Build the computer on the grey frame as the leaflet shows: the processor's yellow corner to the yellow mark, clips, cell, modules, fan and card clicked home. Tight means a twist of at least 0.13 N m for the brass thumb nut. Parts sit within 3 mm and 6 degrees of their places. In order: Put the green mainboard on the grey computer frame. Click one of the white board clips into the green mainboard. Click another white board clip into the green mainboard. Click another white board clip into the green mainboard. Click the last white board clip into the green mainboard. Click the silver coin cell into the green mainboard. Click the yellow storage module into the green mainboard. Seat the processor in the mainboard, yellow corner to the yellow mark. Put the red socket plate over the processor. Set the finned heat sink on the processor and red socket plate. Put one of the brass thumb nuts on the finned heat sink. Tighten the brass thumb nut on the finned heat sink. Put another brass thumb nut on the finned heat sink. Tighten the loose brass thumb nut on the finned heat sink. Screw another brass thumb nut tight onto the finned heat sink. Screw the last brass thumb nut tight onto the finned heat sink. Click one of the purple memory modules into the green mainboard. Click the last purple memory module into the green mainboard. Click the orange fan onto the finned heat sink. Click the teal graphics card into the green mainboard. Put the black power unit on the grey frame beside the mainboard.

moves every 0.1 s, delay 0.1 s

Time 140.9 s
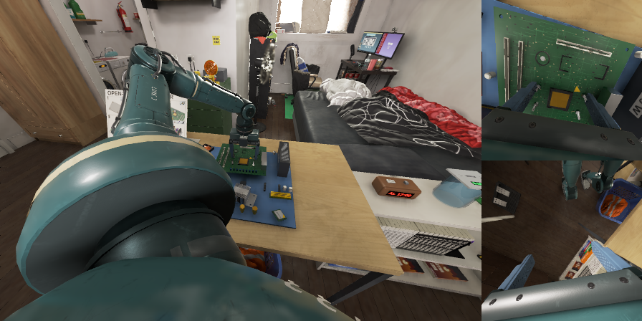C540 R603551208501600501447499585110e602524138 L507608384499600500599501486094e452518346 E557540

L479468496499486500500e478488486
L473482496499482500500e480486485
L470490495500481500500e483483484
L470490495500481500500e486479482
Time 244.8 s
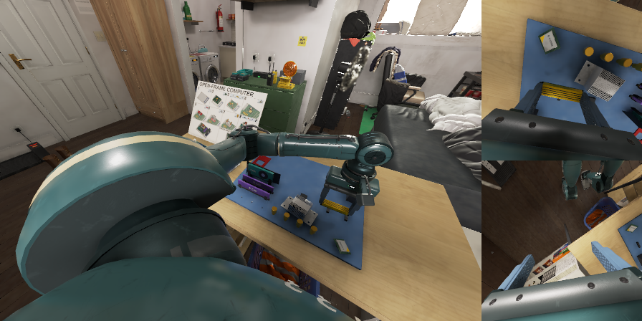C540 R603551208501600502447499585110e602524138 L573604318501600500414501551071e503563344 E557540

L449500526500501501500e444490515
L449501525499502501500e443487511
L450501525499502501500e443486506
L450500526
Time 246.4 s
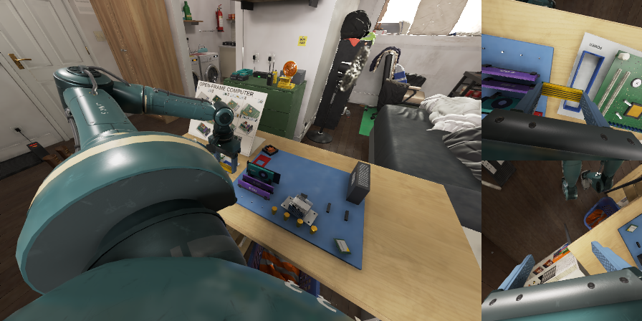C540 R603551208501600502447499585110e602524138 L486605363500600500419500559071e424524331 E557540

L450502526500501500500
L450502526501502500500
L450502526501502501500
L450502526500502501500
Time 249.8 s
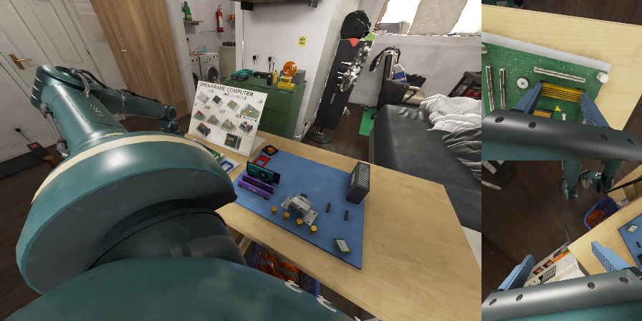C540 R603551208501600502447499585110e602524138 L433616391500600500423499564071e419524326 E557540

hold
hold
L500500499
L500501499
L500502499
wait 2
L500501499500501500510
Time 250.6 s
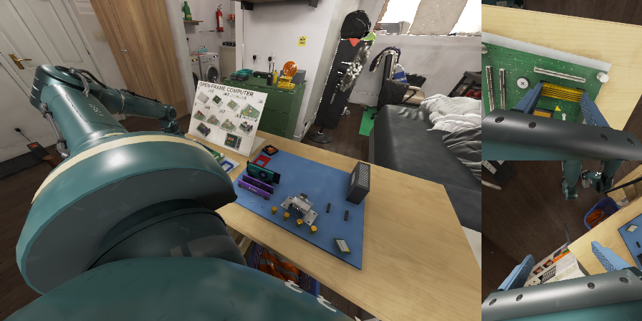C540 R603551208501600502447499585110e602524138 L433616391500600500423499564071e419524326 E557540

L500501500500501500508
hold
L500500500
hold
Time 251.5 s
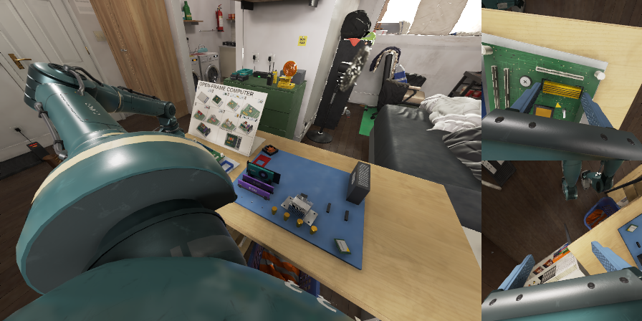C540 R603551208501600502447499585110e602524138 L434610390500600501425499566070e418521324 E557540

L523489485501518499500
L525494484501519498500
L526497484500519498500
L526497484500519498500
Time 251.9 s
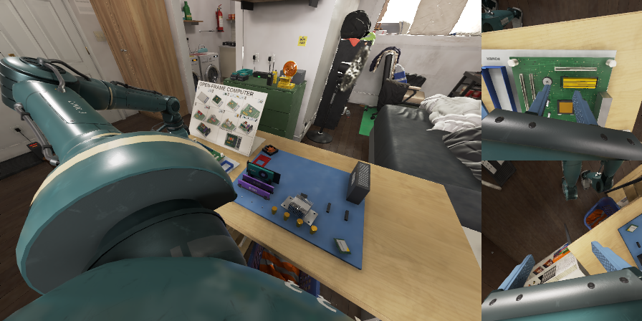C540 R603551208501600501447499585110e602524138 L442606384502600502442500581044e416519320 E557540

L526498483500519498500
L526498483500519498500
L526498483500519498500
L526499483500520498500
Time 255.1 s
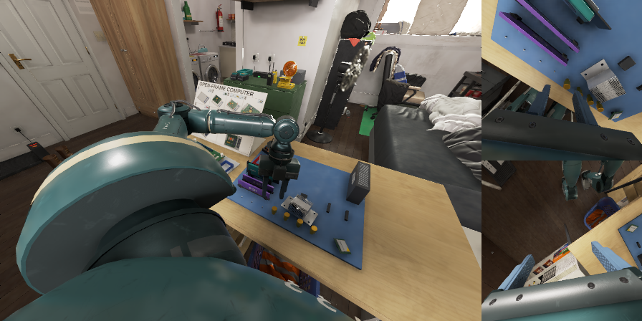C540 R603551208501600501447499585110e602524138 L530603325492597476598504483044e460549351 E557540

L524500484498519501500
L524500484498519501500
L524500484499520501500
L524501484499520501500
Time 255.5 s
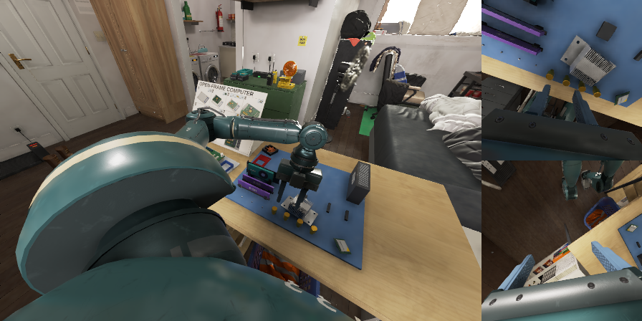C540 R603551208501600501447499585110e602524138 L542603316483596478588505452044e482556351 E557540

L524502484499519501500
L524501484499519501500e538498493
L524501485499519501500e536491493
L524501485499519501500e537488491
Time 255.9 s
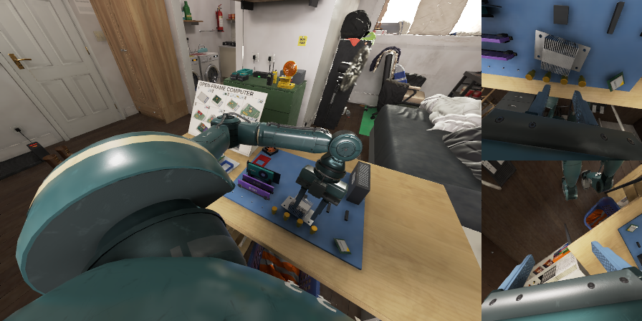C540 R603551208501600501447499585110e602524138 L552604309475595483570506429044e499555348 E557540

L524502484499519501500e536488489
L525503484499519501500e537488486
L525507485499519501500e537489483
L525510486499519501500
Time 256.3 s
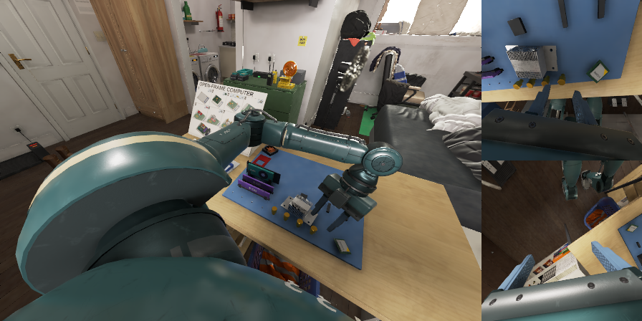C540 R603551208501600501447499585110e602524138 L561605303469595489549506413044e511551344 E557540

L524510486500520501500
L524511485500520501500
L522510486500517501500
L519509489500514501500
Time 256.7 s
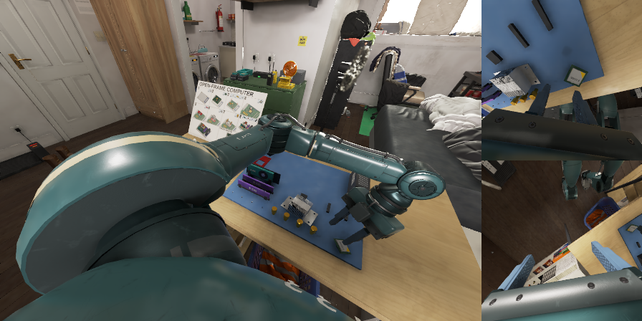C540 R603551208501600501447499585110e602524138 L572609297465594498521506402044e525551334 E557540

L513506493500510501500
L508504495500506500500
L504502498500503500500
hold
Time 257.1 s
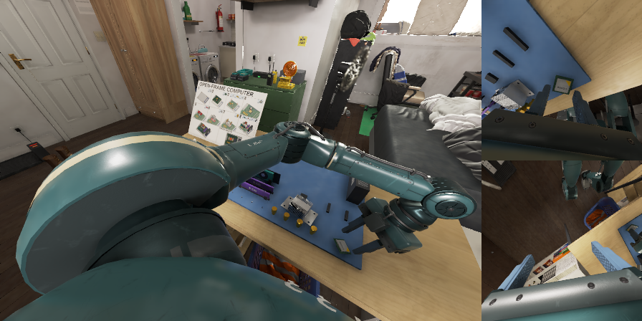C540 R603551208501600501447499585110e602524138 L578612293464593504505506400044e532552327 E557540

hold
hold
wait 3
L497506500500500499500
L494513500499500498500
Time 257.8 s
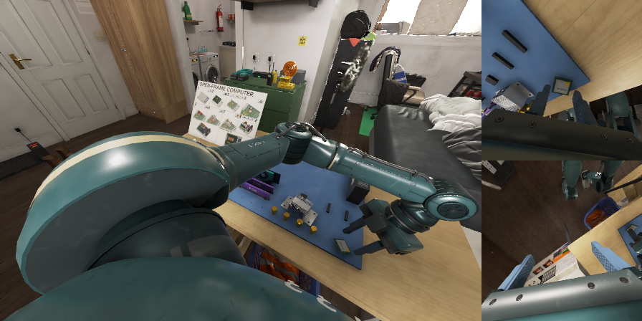C540 R603551208501600502447499585110e602524138 L578612293464593504504506400044e532553327 E557540

L493515500
L495513500
L497507500
hold
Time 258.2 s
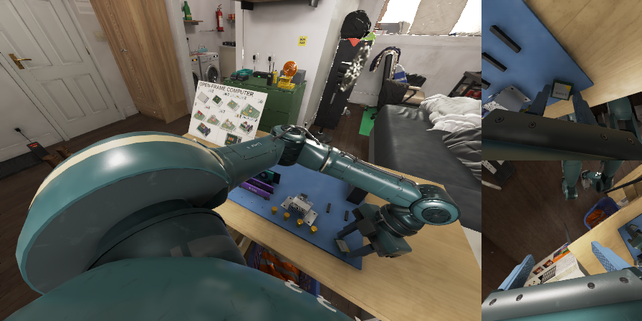C540 R603551208501600502447499585110e602524138 L576618293465594503504505400044e530556329 E557540

hold
L500500500500500500460
L500500500500500500460
L500500500500500500462
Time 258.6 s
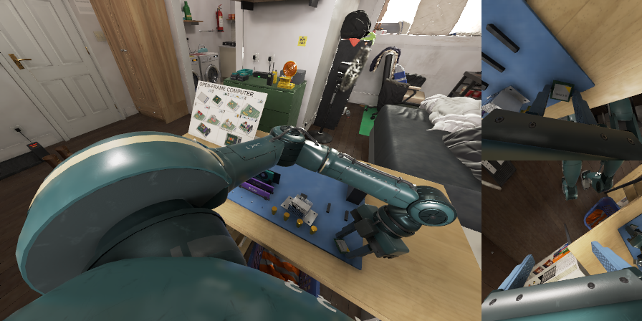C540 R603551208501600502447499585110e602524138 L576618293465594503504505400034e530556329 E557540

hold
hold
hold
L500497500
L500492501
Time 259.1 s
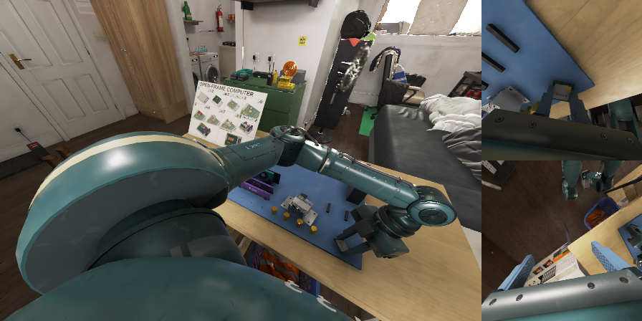C540 R603551208501600502447499585110e602524138 L576617293465594503504505400020e530555329 E557540

L497484503500497499500e496489507
L494478504500494499500
L495485503
L498495501
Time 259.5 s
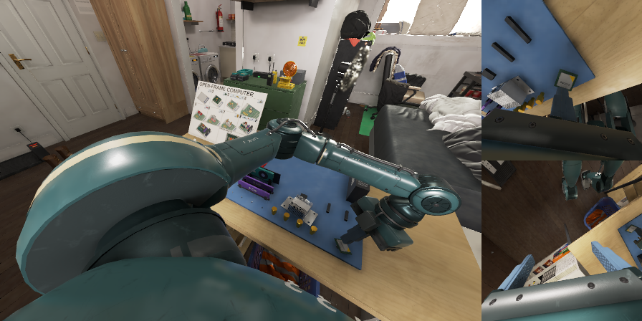C540 R603551208501600502447499585110e602524138 L574611294466594501510505401000e528552332 E557540

hold
L500500500500500500540
L500500500500500500540
L500500500500500500540
L500500500500500500536
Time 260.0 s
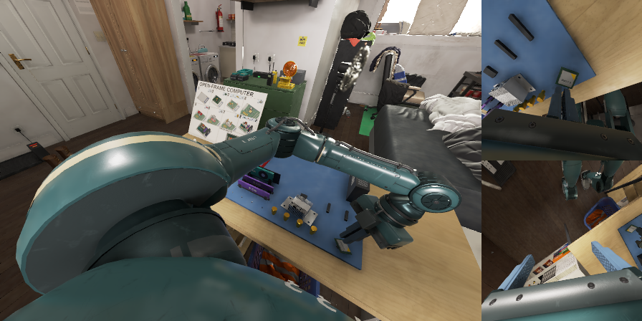C540 R603551208501600502447499585110e602524138 L574611295466594501510505401009e528551332 E557540

hold
hold
hold
hold
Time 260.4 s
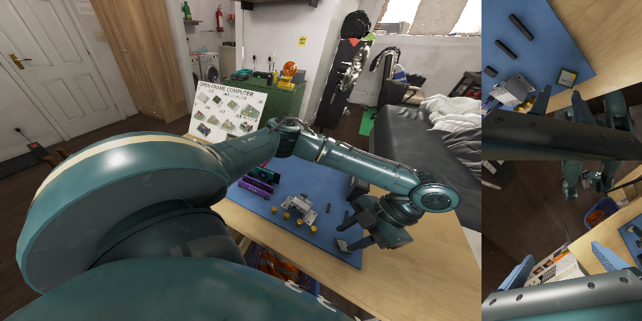C540 R603551208501600502447499585110e602524138 L574611294466594501510505401045e528551332 E557540

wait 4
L501501500
L502502499499502500500
L506505498498505499500
L509508497497507498500
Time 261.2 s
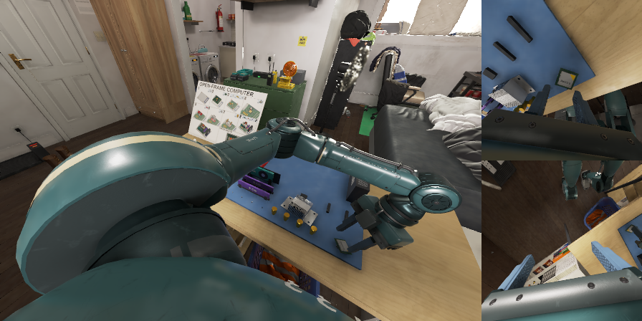C540 R603551208501600502447499585110e602524138 L575611294466594501508504400045e528552332 E557540

L508509498497507499500
L506507499498505499500
L503504499
hold
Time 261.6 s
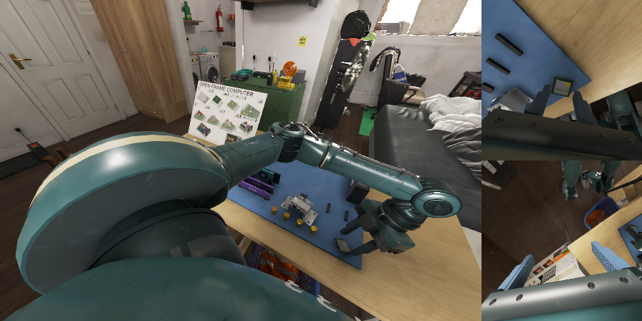C540 R603551208501600502447499585110e602524138 L578615293468595501499500400045e530553330 E557540

L499503500
L498505500
L497509500
L497511500
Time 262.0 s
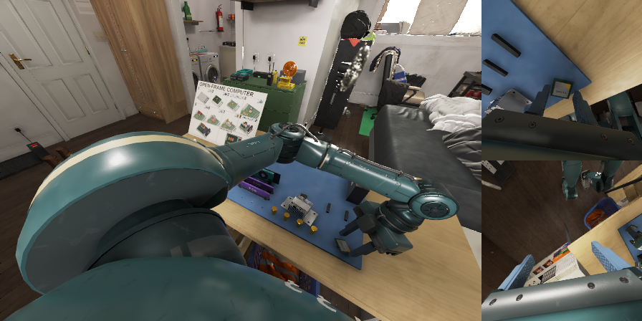C540 R603551208501600502447499585110e602524138 L577616293468595501499500400045e529554330 E557540

L497508500
hold
hold
L500500500499500500460
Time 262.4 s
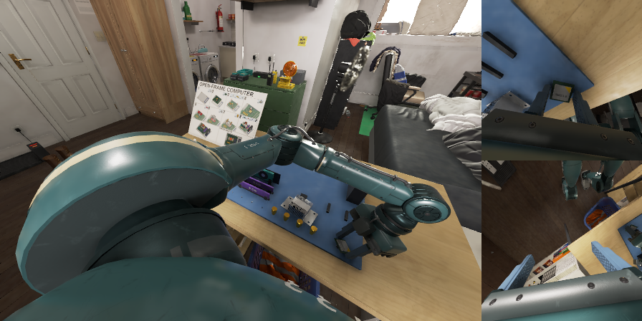C540 R603551208501600502447499585110e602524138 L576619293468595501499500400045e529556330 E557540

L500500500499500500460
L500500500500500500460
L500499500500500500467
hold
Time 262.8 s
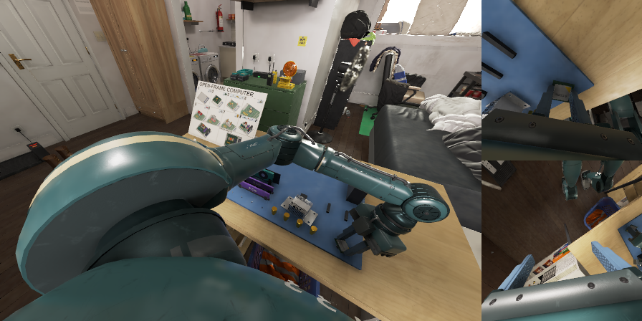C540 R603551208501600502447499585110e602524138 L576619293468595500499500400030e529556330 E557540

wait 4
L501499500
L501492500
L499485501500499500500
L492479505500494500500
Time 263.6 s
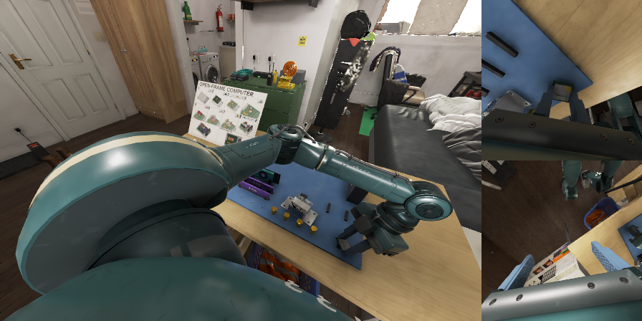C540 R603551208501600502447499585110e602524138 L576616293468595500499500400030e529555330 E557540

L485478511500488500500
L482482514500483499500
L480488516501481499500
L479492516500480499500e470494521
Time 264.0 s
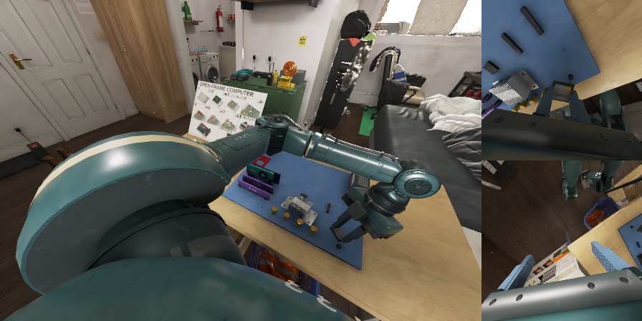C540 R603551208501600502447499585110e602524138 L570608298471595494519500402030e522552337 E557540

L479492516500481499500
L479492517501481499500
L479492517501480499500
L479494516500481499500
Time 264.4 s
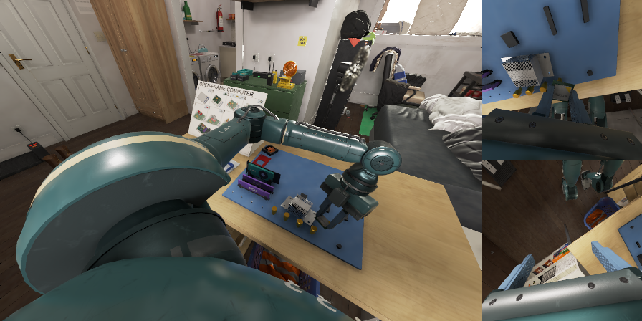C540 R603551208501600502447499585110e602524138 L560604306476596486550500413030e505549347 E557540

L479495517501481499500
L479498517501481499500
L480500517501481499500
L480500517501480499500
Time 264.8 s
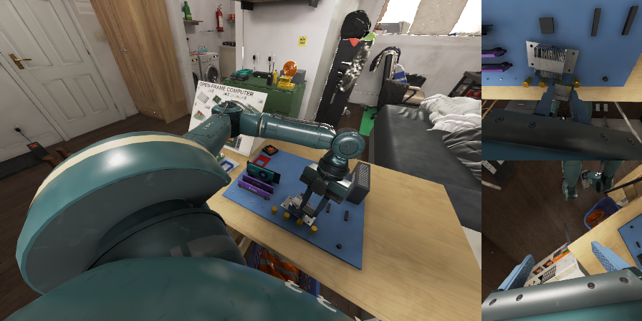C540 R603551208501600502447499585110e602524138 L551603314483597481573499431030e490549351 E557540

L480500518501480499500
L479500517501481500500
L479501518501481500500
L480501518502481499500
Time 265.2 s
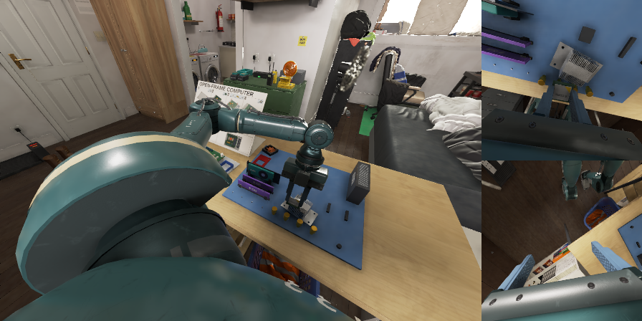C540 R603551208501600502447499585110e602524138 L542603321490597479590499456030e475547353 E557540

L480500518502481500500
L480500517501481500500
L479501518501481500500
L479501518502481500500
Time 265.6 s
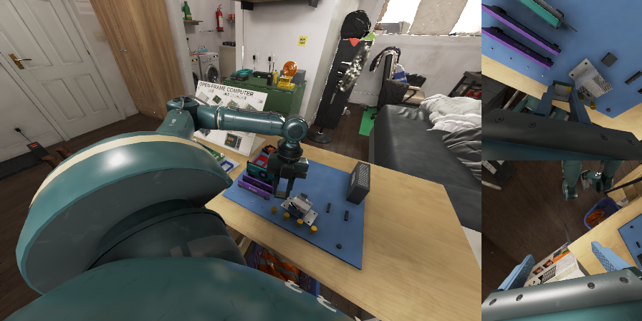C540 R603551208501600502447499585110e602524138 L533603329497598479599499483030e460545351 E557540

L479500518502480500500
L480500518502480500500
L480500518502481500500
L480501518501481500500
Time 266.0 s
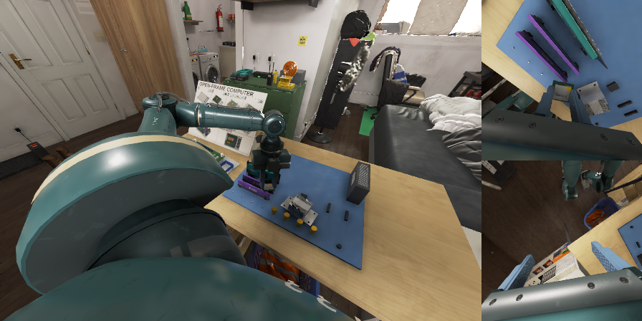C540 R603551208501600502447499585110e602524138 L525603336502598482600499509030e451543349 E557540

L479501518501481500500
L479501519502481501500
L479500519502481501500
L479500518501480501500
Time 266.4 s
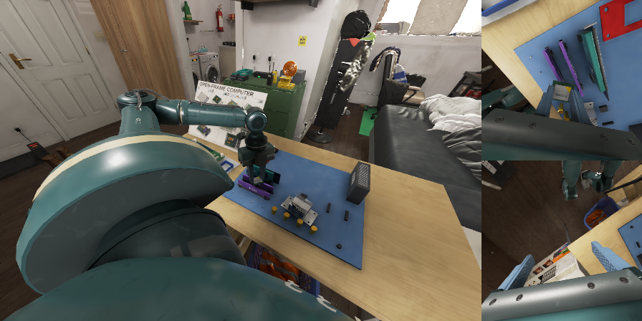C540 R603551208501600502447499585110e602524138 L517604344507599485593499537030e440540344 E557540

L479500518501480501500
L479501518501481501500
L479501519502481501500
L479500519502481501500
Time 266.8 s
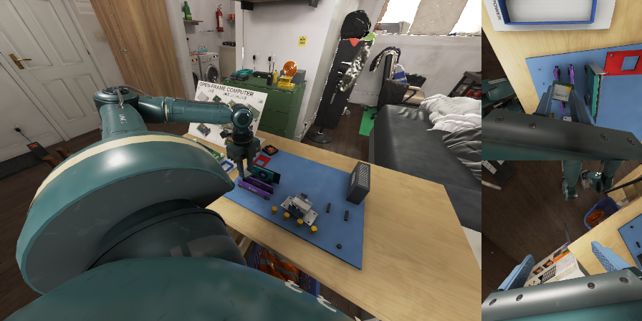C540 R603551208501600502447499585110e602524138 L507604353510599489578499563030e432536339 E557540

L479500518501481501500e485497489
L478501518501480502500
L478501519501480502500
L478501519501481502500
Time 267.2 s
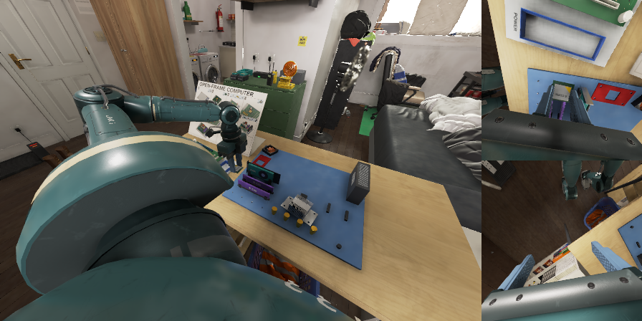C540 R603551208501600502447499585110e602524138 L498604361510599494556499583030e426535334 E557540

L478500519501481501500
L478500518501481501500
L478500518501480502500
L478500519500480502500
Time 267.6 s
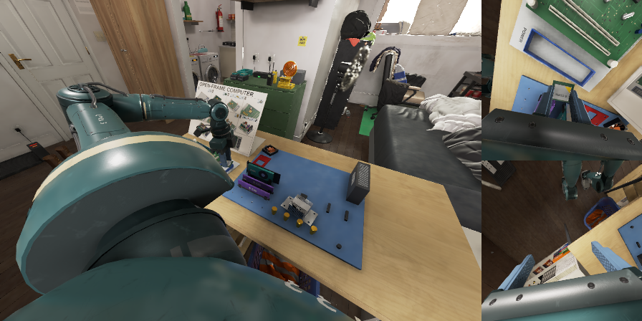C540 R603551208501600502447499585110e602524138 L487604370509600499526499596030e421532330 E557540

L478500519500481502500
L479501518500481502500
L479501518500481502500
L478500518500481501500e497502497
